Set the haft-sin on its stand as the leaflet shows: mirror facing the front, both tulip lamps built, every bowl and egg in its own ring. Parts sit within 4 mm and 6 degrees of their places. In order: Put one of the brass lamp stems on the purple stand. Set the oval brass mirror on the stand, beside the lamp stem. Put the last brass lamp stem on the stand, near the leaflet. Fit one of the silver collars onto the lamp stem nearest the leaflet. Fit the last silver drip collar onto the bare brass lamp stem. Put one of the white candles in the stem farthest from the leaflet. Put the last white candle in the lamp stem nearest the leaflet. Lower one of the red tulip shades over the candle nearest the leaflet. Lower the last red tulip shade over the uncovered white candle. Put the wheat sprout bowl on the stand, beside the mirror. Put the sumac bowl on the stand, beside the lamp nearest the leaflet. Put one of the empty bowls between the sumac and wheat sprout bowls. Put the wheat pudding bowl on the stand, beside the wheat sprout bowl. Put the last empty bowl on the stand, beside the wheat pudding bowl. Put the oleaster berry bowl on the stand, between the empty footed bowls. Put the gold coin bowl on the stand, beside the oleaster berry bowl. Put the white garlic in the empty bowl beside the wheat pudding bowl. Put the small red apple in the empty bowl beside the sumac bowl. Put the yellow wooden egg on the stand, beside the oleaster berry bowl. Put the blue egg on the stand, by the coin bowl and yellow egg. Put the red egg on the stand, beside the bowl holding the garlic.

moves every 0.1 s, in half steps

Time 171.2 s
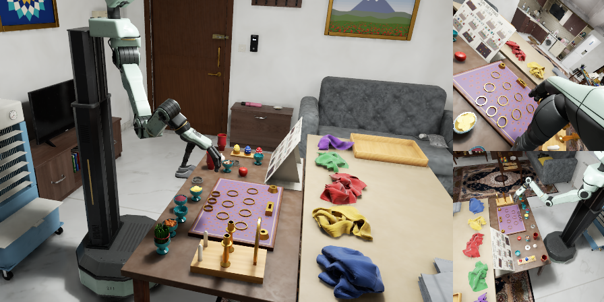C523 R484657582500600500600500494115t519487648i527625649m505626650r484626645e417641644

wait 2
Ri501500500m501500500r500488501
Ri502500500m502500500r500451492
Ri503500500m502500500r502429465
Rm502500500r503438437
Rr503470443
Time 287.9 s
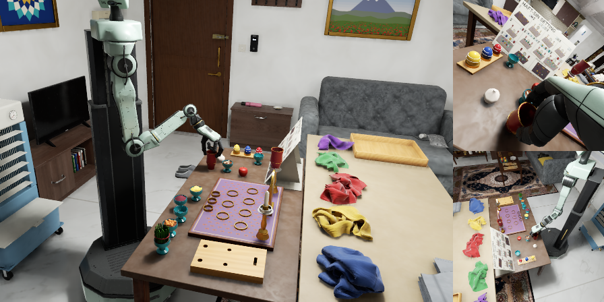C523 R493694698500600499597500474048t520521649i531589650m508588650r487549576e394674666

Rr500500497
Rt501516497r500501497
hold
R500496498r500501497
R503480492
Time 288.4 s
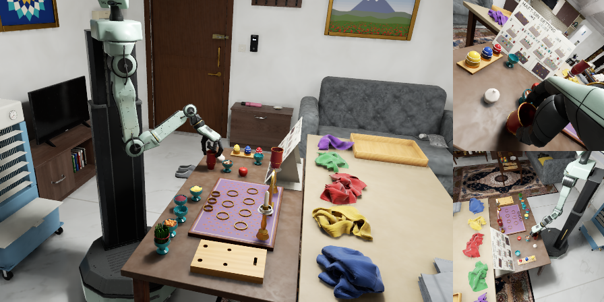C523 R493693698500600499597500474048t520520649i531588650m508587650r487550571e394674666

R506462482500502500500m500492498r500501497
R516452455
R527448426500502500500
R532450411r500501499
R535454405500502500500
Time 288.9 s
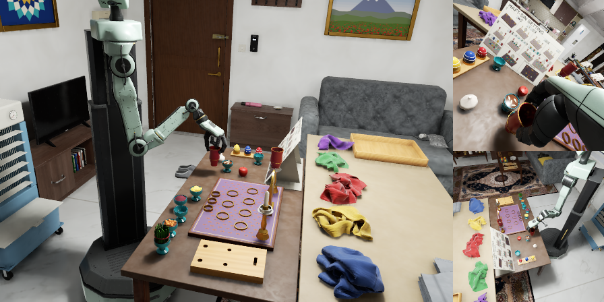C523 R499681683500600500596500473048t520520649i531588650m508587650r487551568e401673667

R533460403500504500500
R533462403
R535464403498504500500
R535464403
R535464403498502500500
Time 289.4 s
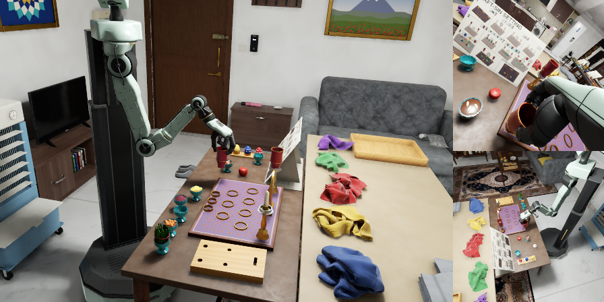C523 R508670655500600501595500470048t520520649i531588650m508587650r487552568e414671662

R535462403498504500500
R533462403
R533462403
R533464403498504500500
R533464403
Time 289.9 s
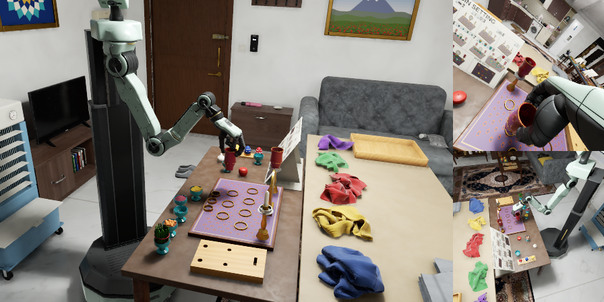C523 R518660628499600500595501468048t520520649i531588650m508587650r487552568e430664650

R535462405500504498500
R535462405
R533462403
R533462403498504500500
R535464403
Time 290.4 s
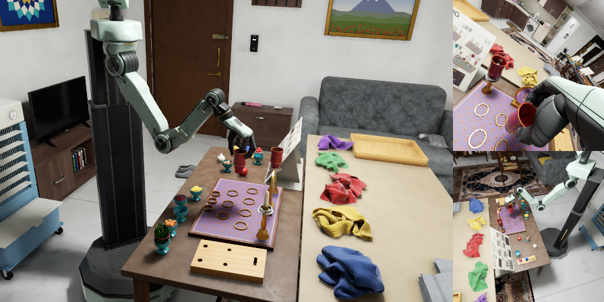C523 R527650601499600501594501465048t520520649i531588650m508587650r487552568e444653634

R535464403498504498500
R535462405
R533462405498502498500
R533462403498502498500
R535464403498504498500
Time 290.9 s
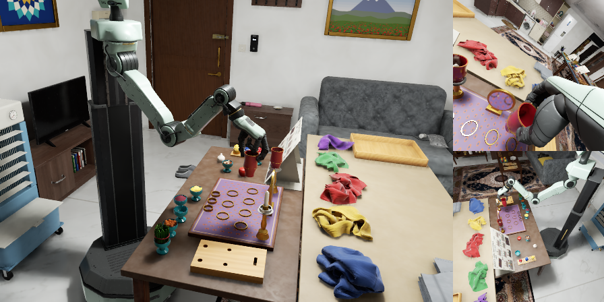C523 R537640573499600501593501463048t520520649i531588650m508587650r487552568e453637618

R535464401498504498500
R535466405
R532474411498504498500
R530482414
R527498428
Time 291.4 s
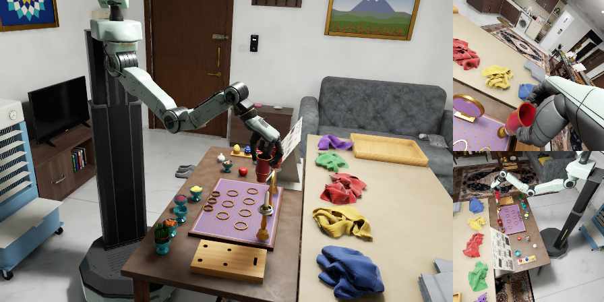C523 R546633547499600501592502461048t520520649i531588650m508587650r487552568e459615603

R521518444
R515548467498502498500
R507574489
R502580500
R502566504
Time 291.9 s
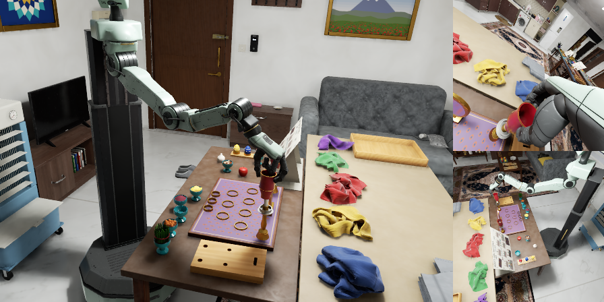C523 R549646538499600501592501460048t520520649i531588650m508587650r487552568e458613601

R502540502
hold
R500502502
hold
hold
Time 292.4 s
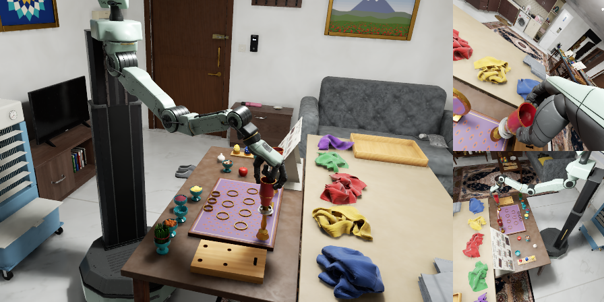C523 R549652539500600500592500460048t520520649i531588650m508587650r487552568e457615602

hold
R500502500498500498500t500516498
R500506500
R500510500498500498500
R502508500
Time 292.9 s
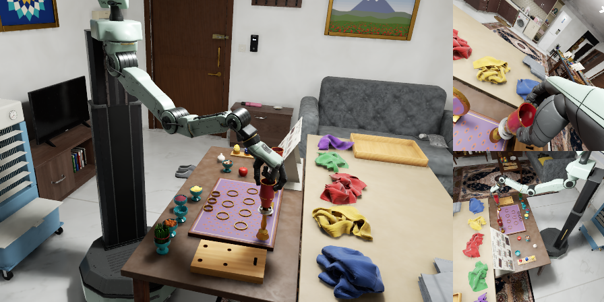C523 R549653539501600499592499460048t519520649i531588650m508587650r487552568e457617602

R500510502
R500510502
R500510500
R500510500
R500512500
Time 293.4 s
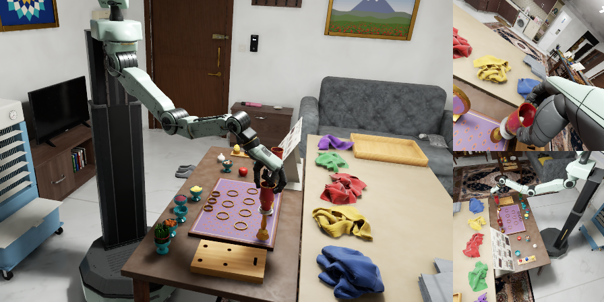C523 R549656539501600499592498460048t519520649i531588650m508587650r487552568e456618603

R500512500
R500510500
R498508500
R498506500
hold
hold
